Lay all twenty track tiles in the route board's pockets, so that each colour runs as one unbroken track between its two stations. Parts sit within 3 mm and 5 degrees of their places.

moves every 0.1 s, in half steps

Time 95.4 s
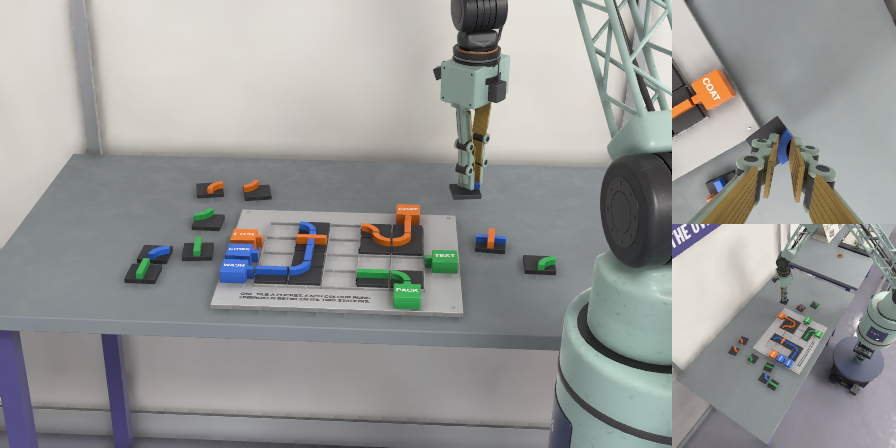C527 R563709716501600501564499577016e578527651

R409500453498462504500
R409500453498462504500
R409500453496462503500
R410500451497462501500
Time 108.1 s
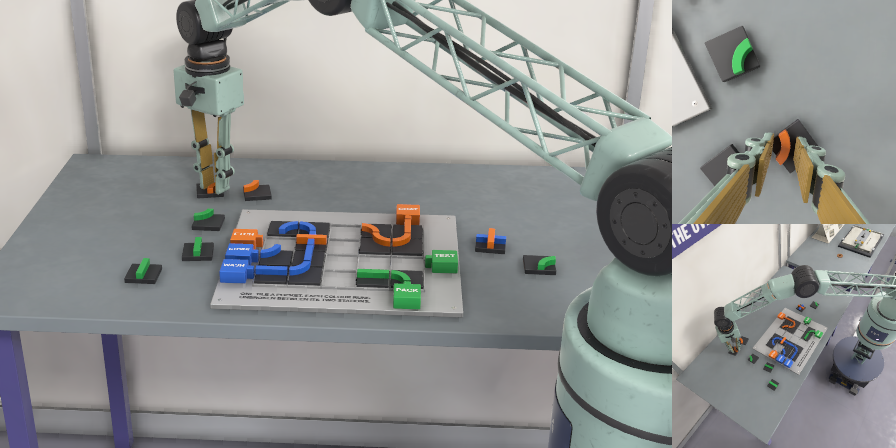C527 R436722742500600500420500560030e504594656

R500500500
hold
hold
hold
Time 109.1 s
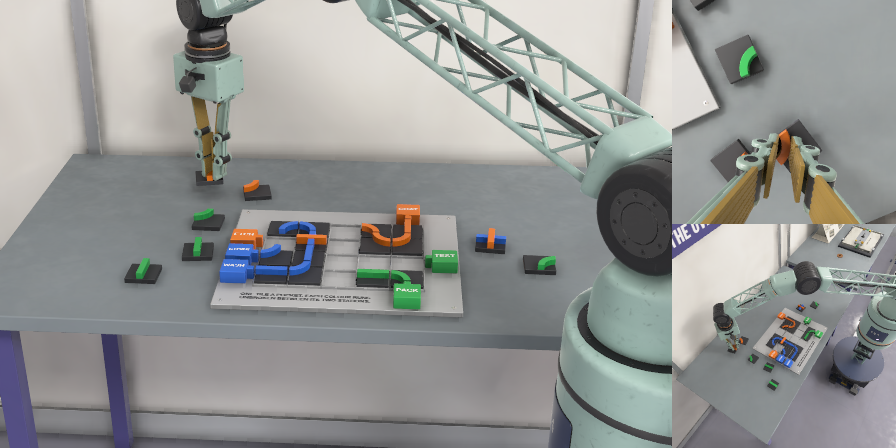C527 R436715742500600500420500560016e505589655

R555460459498506499500
R574478444498506499500
R581488439498508499500
R586498434496508498500
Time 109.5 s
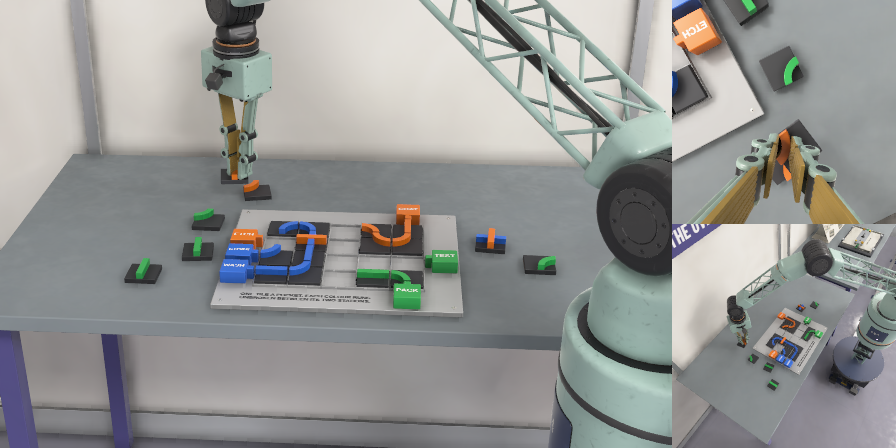C527 R452709730498600502424497564016e513564649

R588500435496508495500
R588498435496508495500
R586498434496508495500
R586498434496508495500
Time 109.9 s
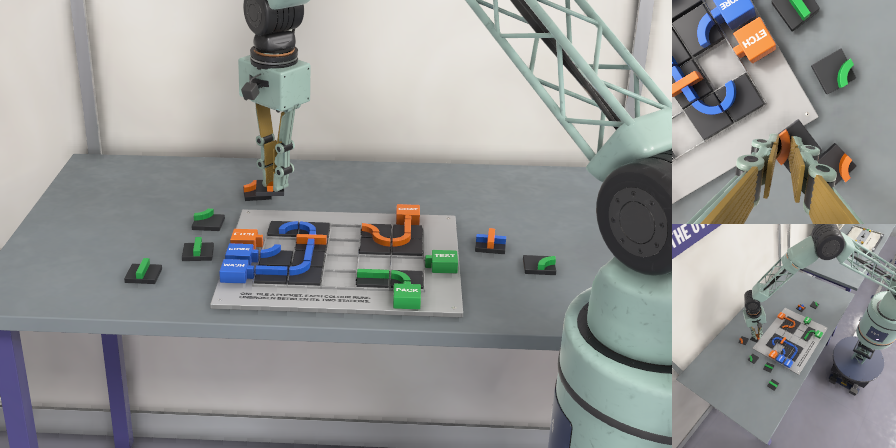C527 R471709715498600502428497569016e522547643

R585500436496508495500
R585500436495506497500
R586500434495506497500
R586500434496508495500
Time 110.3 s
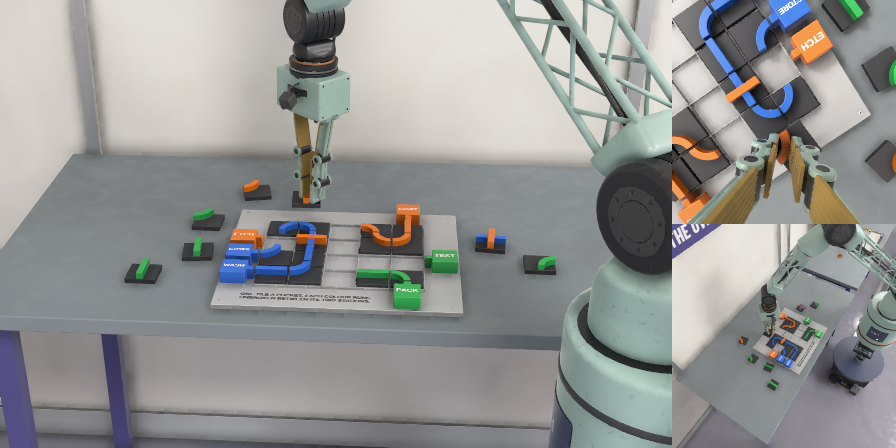C527 R490709701498600502431497573016e531534638

R585502436496508495500
R577506443496508495500
R565514453496506495500
R540514471
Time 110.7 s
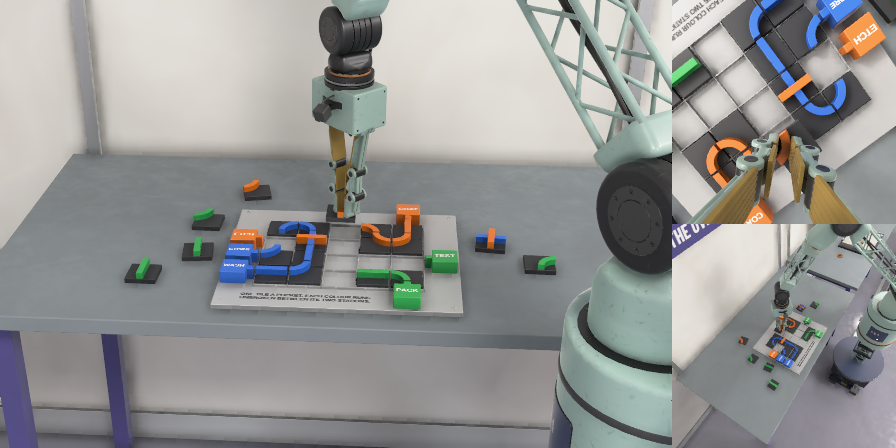C527 R505711689499600501435498576016e539527635

R514506489497502496500
hold
hold
hold
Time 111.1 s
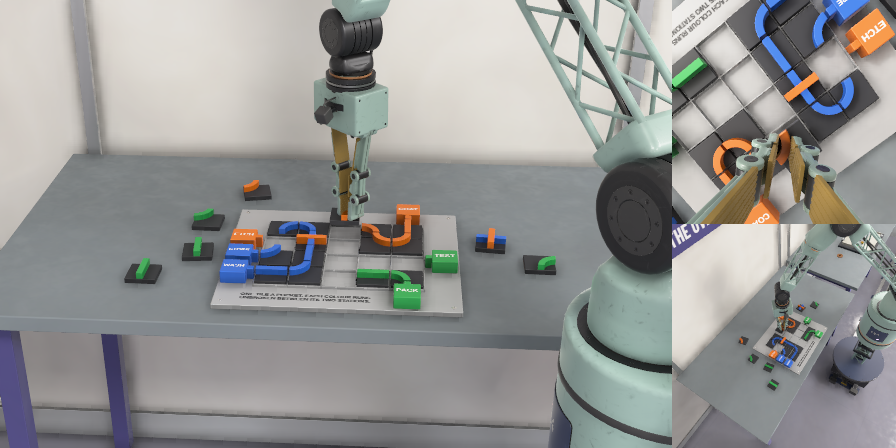C527 R506711688500600500436500577016e539527635

hold
R502522501
R502540501
R499540502
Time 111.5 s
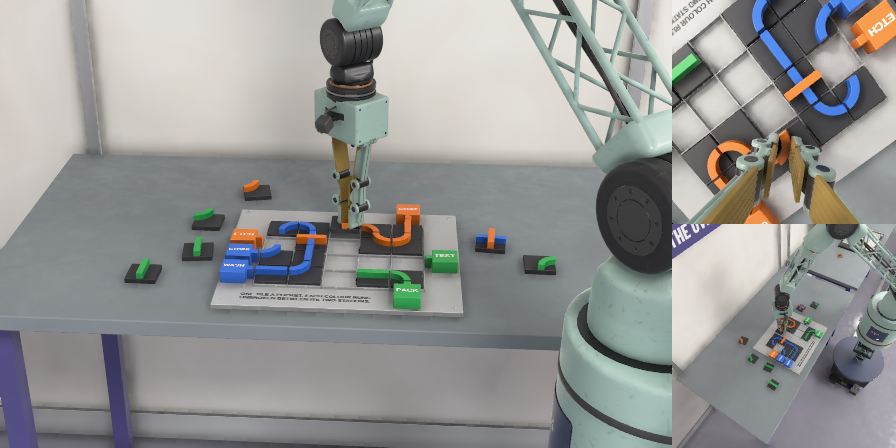C527 R506717689501600499436501577016e537530637

R500524500
R500512500
R500506500500500500515
R499502502500500500508
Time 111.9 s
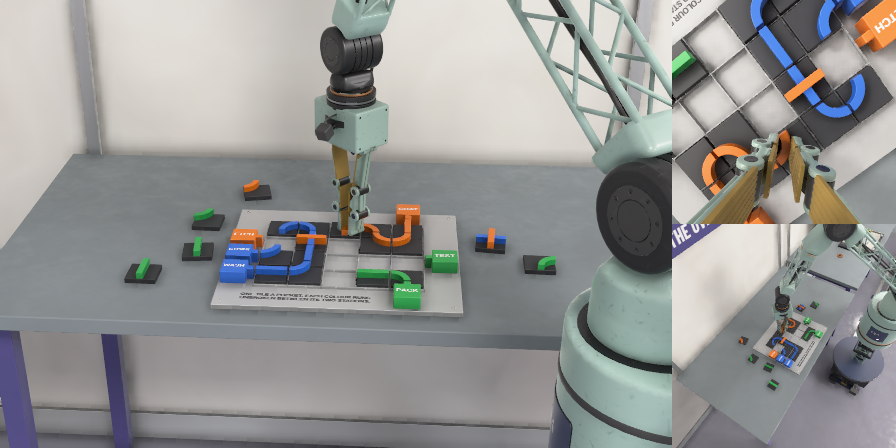C527 R506719689500600500435500576016e536532639

hold
hold
hold
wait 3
R501476498
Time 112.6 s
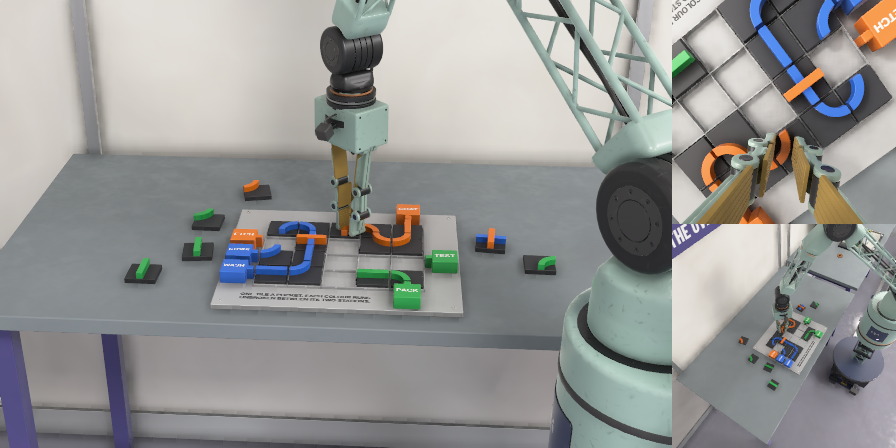C527 R506719689500600500435500576025e536532639

R495454504
R474458529500496500500
R448486556498492499506
R433502573498492499500
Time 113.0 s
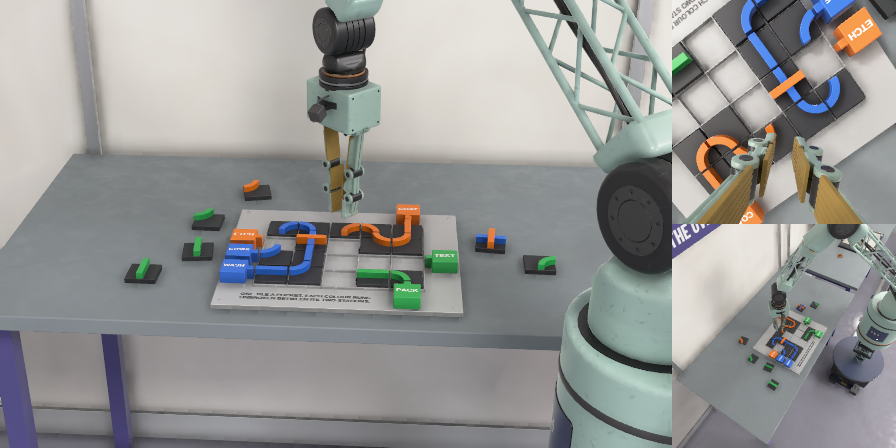C527 R500712695500600500433500574025e536531637

R427500575500492500500
R426500577502492501500
R426504577502490501500
R428504578503490504500
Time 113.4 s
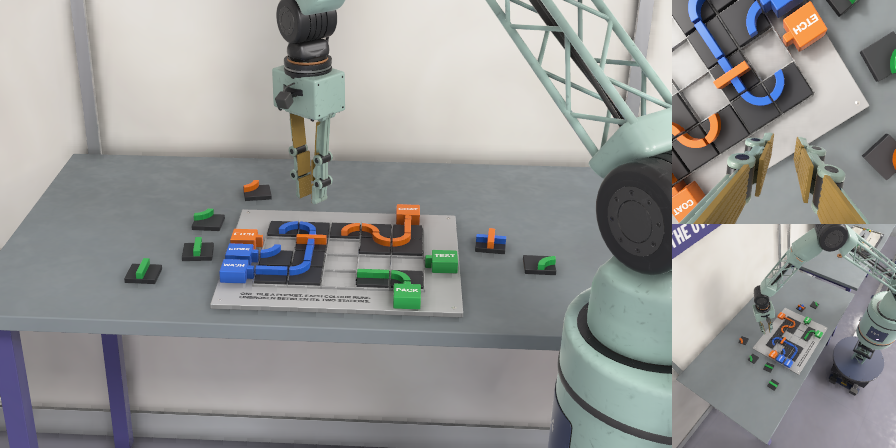C527 R485712711502600498429502570031e529543644

R428504578503492504500
R428502578504492505500
R425502579505492503500
R425502579505492503500
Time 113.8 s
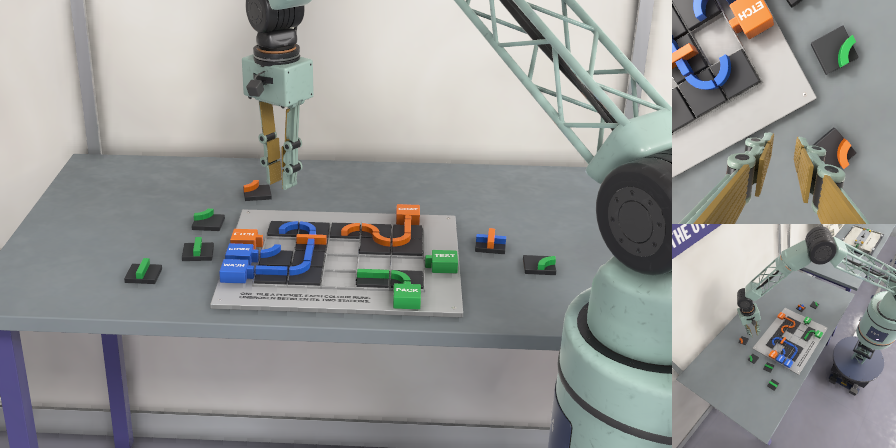C527 R470712728501600498424502565031e522557651

R426506577504492505500
R436516566504492505500
R449524555504492505500
R470522532
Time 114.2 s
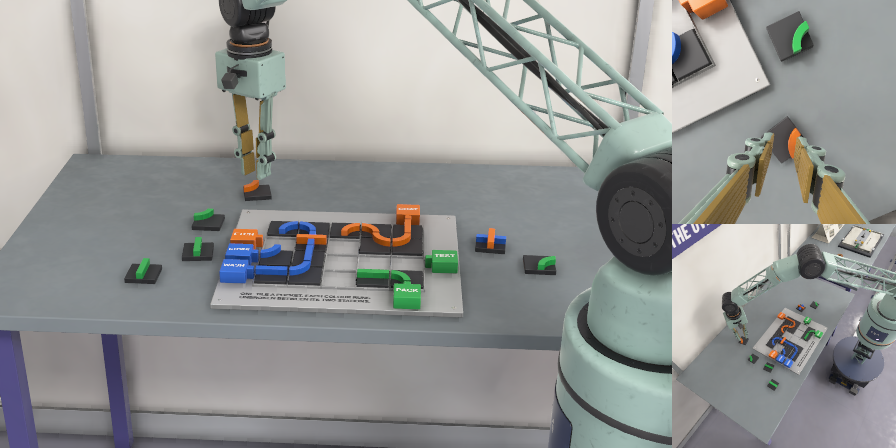C527 R456714742501600498421502561031e515576657

hold
R497500501
R497498501504500502500
hold
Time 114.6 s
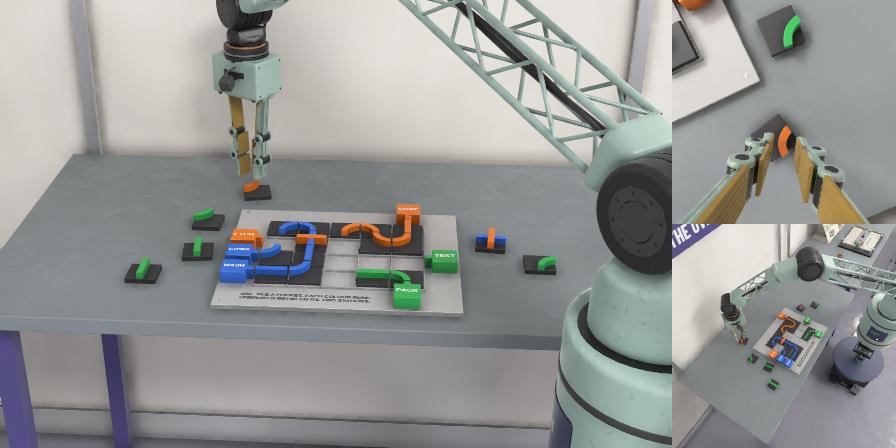C527 R455715744500600500420500560031e515577657

R500504500
R500524500
R500542500
R500536500
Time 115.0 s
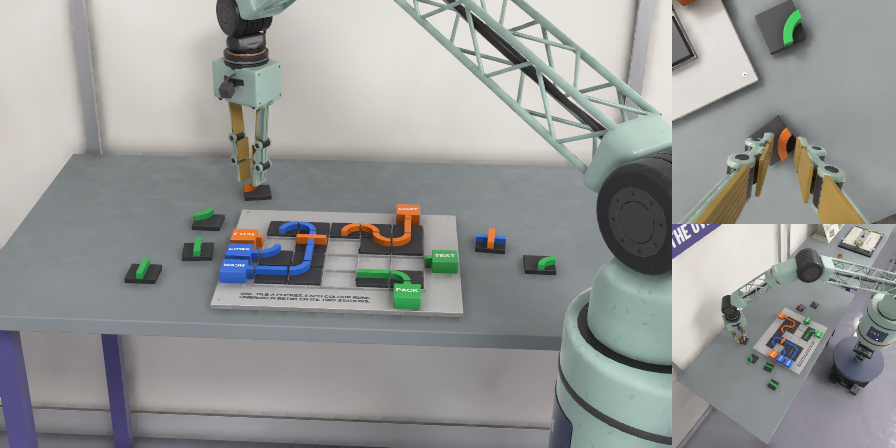C527 R455720744500600500420500560031e514580658

R500516500
hold
hold
hold
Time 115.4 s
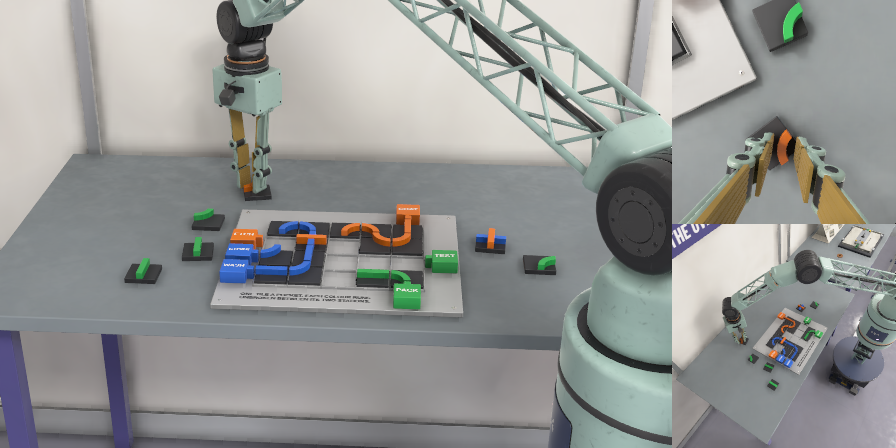C527 R455722744500600500420500560031e514581659

R500500500500500500469
hold
hold
hold
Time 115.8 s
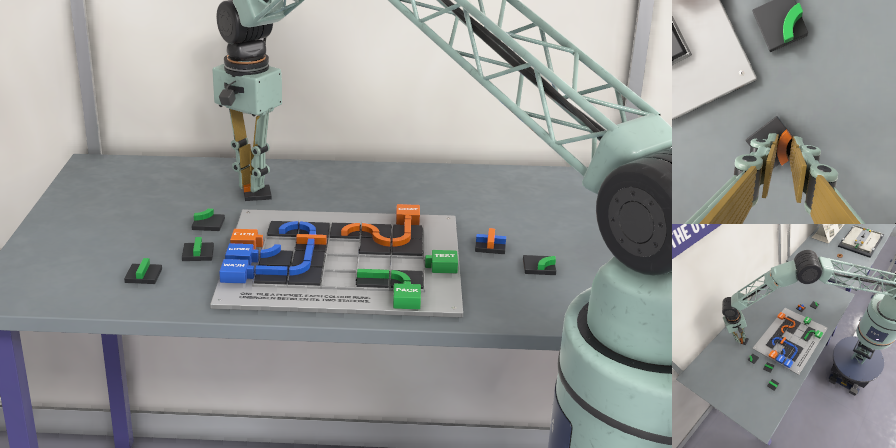C527 R455722744500600500420500560017e514581659

hold
hold
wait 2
R500464500
R503434495
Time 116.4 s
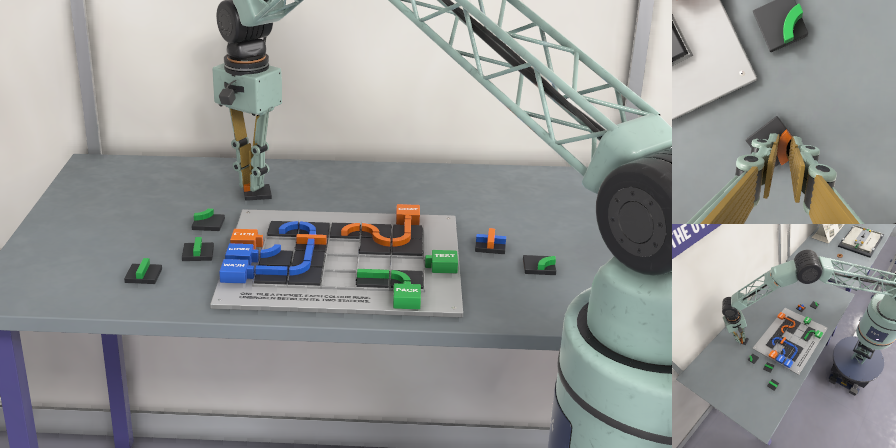C527 R455720744500600500420500560016e514579658

R524430467500504500500
R544458437498506499500
R559480416498508499500
R564490412496508498500
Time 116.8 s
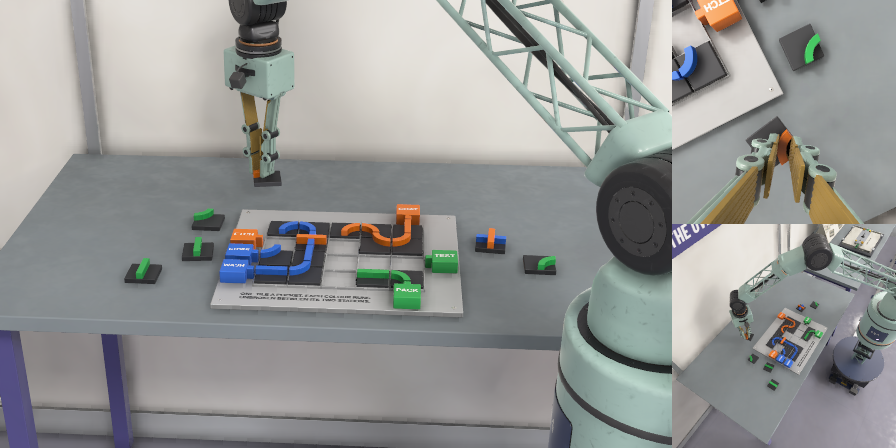C527 R463709732499600502423498564016e520559650

R565498410495508497500
R563498409495508497500
R563498409496508495500
R565500410494508495500
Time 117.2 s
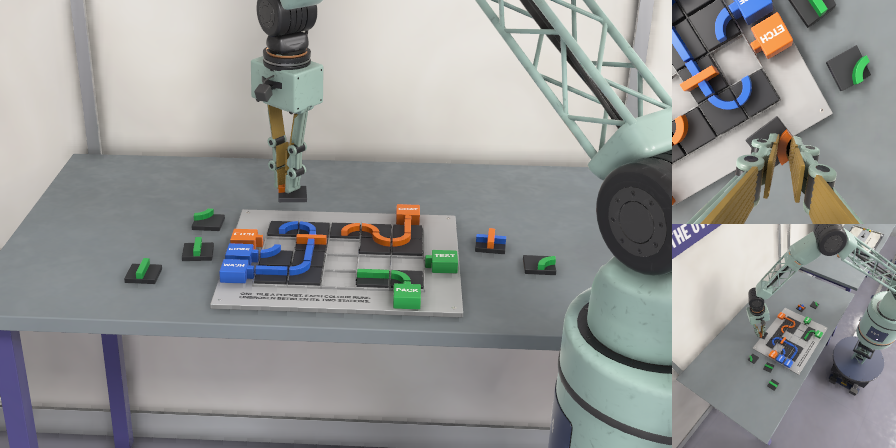C527 R477709712498600502427497568016e526542641

R564500412493508496500
R562500411495508497500
R563500409495508497500
R562502411496508495500
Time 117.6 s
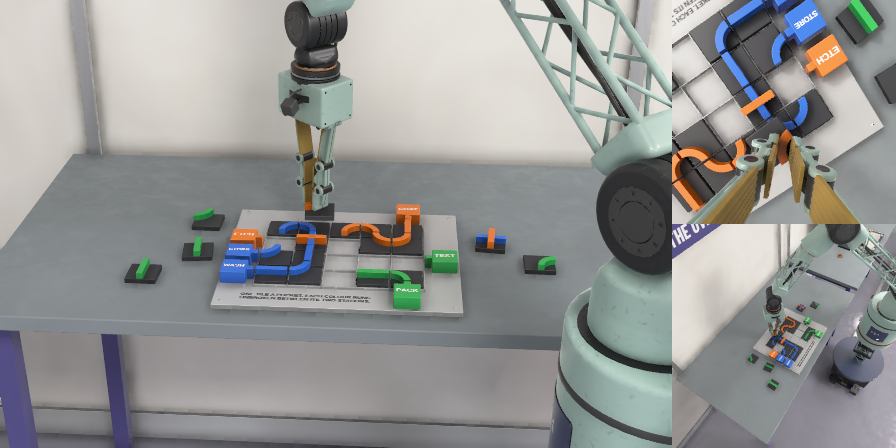C527 R490709693498600502431498573016e532530633

R556508423496508495500
R544516437495508497500
R525514465
R507506490
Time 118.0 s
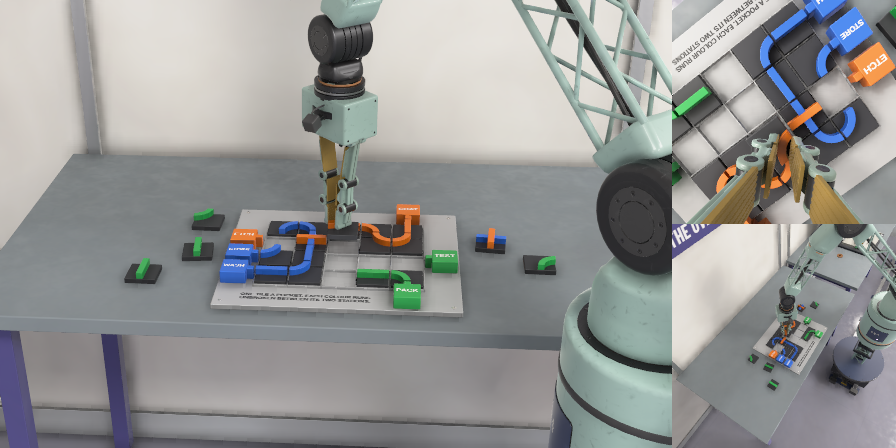C527 R500711679499600501435498576016e535525630

hold
R499500502
R500504500
R500522500
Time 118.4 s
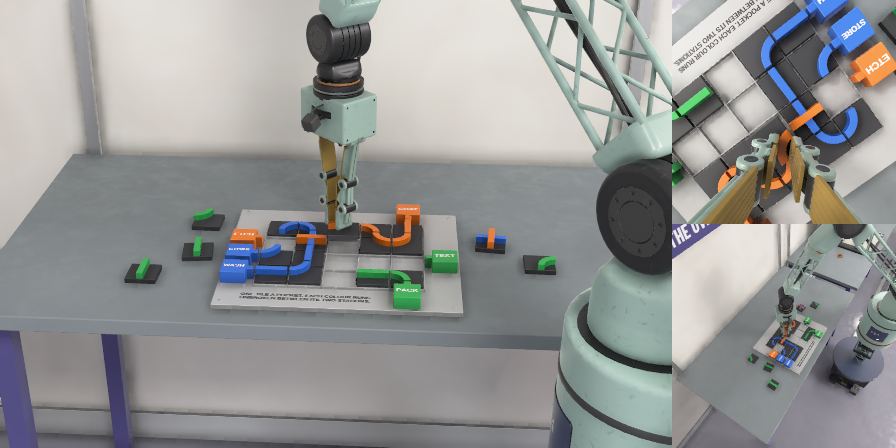C527 R500712679500600499435500576016e534526630

R499540502
R498538504
R499522502
R500510500
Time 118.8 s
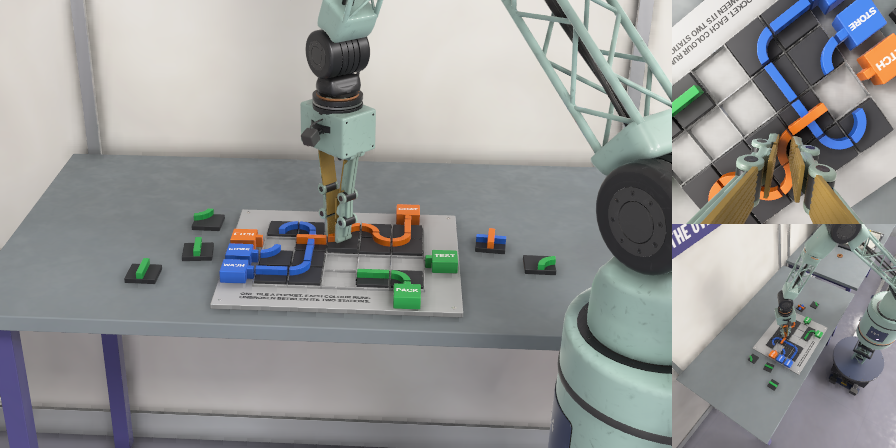C527 R500719680500600499435501576016e532530634

R500506500502500501514
R500502500500500500508
R500500500500500500500
hold
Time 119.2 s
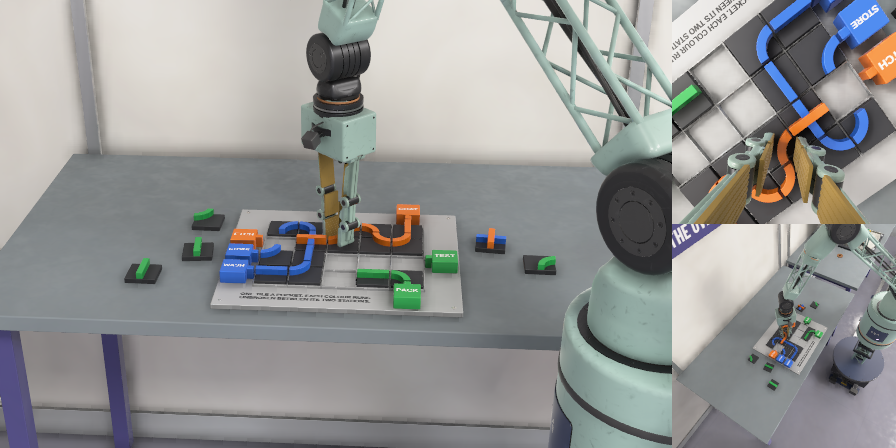C527 R500720680500600500435500576026e531531634

hold
hold
hold
hold
R500474500
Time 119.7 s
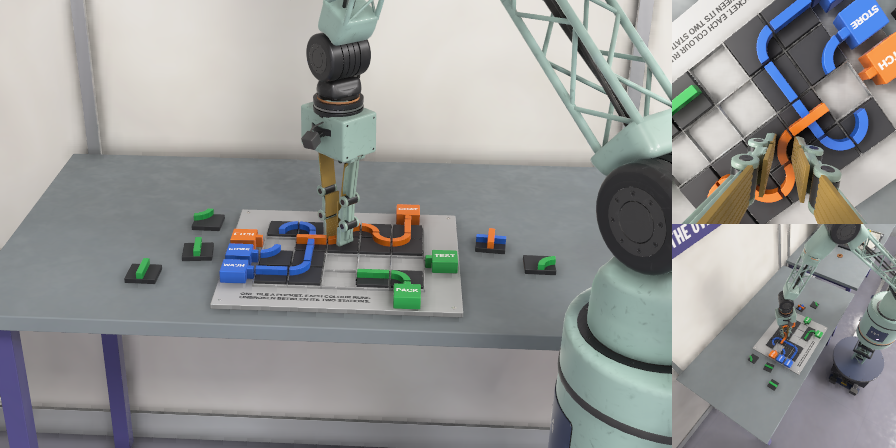C527 R500719679500600500435500576025e531531634

R494454503
R465458516
R430484531500502500506
R413498538
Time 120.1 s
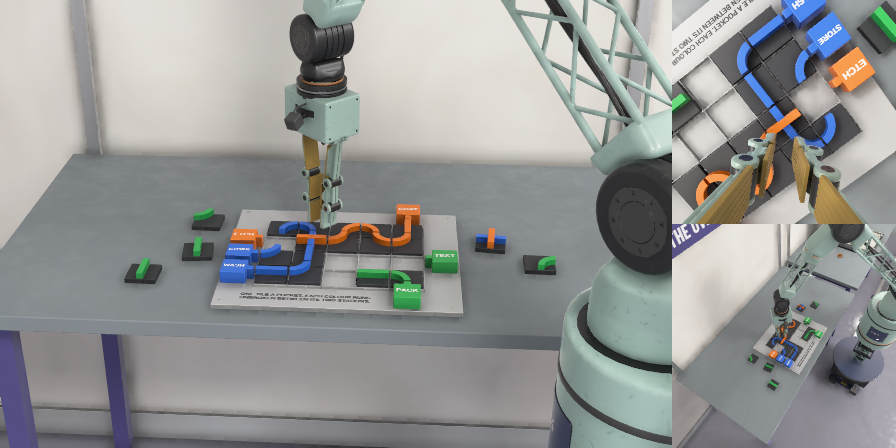C527 R490712684500600500436500576029e530528631

R407500540498502499500
R405504543500502500500
R404504542
R405500541503502504500
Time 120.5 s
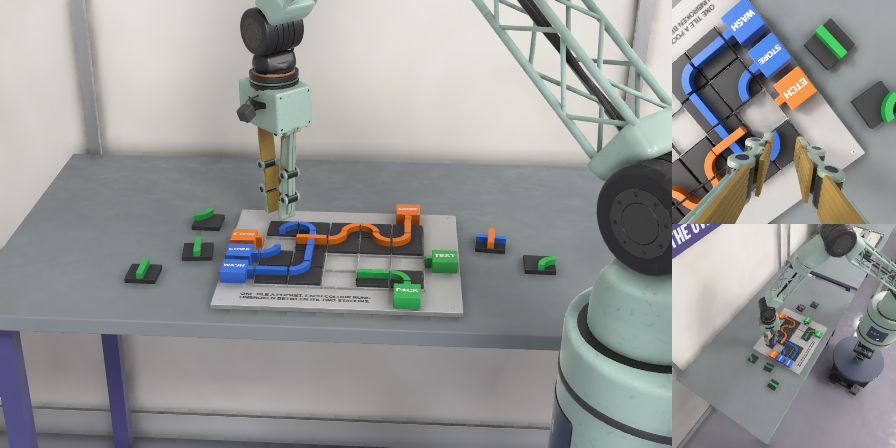C527 R469712693502600499437502577030e520538633

R405502543
R405502543503502504500
R405504543503502504500
R406504542503502504500
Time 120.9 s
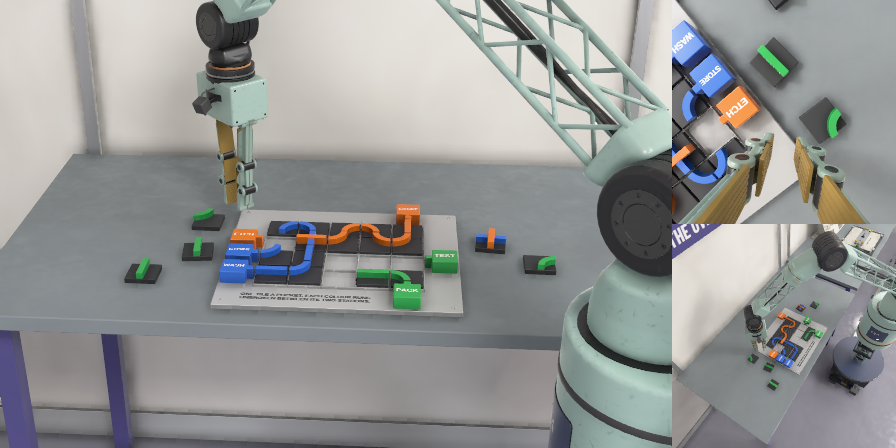C527 R449712703502600499438502578030e510550636

R407506540503502504500
R416514535
R434524531504502505500
R461520518
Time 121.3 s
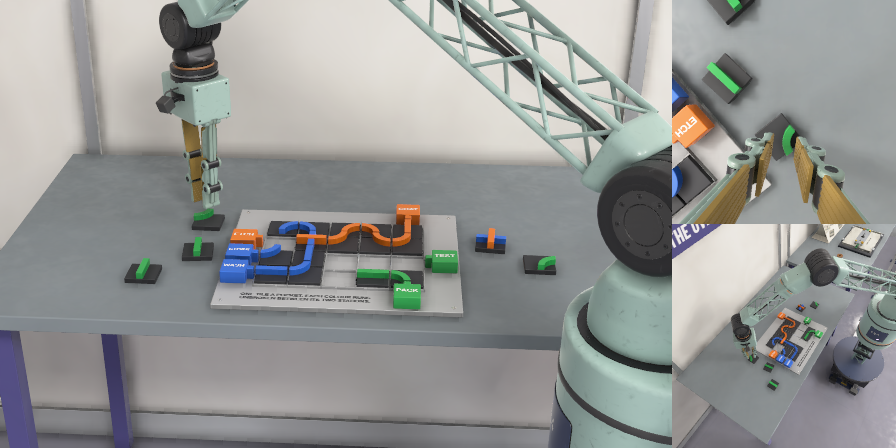C527 R433715710502600499439502579030e501565639

hold
hold
hold
hold
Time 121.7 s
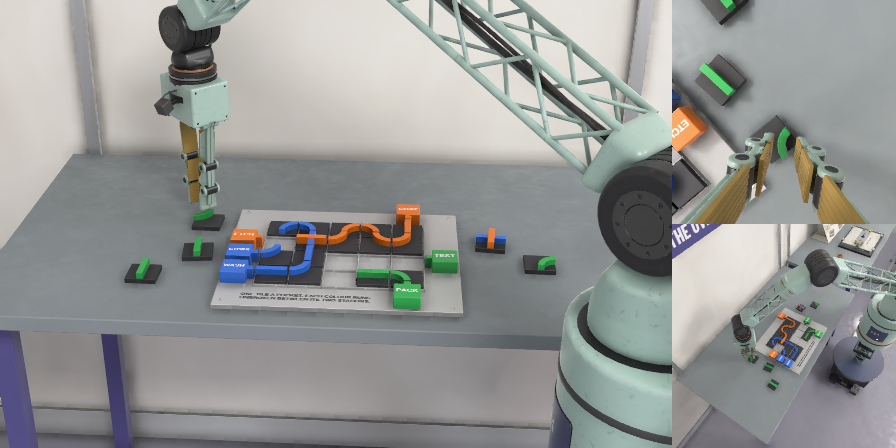C527 R433715710500600500439500579030e500565639

hold
R502520501500498500500
R504540502500494500500
R502538501
